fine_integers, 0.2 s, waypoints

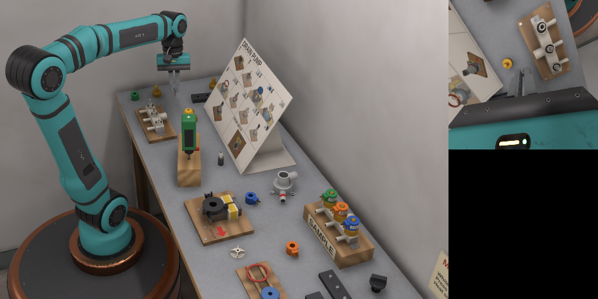R 436 23 132, -11 -14 -98, -74 67 -1, 6. Camera -685 -1194 1112, 60 53 -60, 67 -74 2
43555,2319,13196,12136,-27225,1168,647

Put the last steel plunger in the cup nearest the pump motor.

36820,1081,11722,11667,-27422,992,0
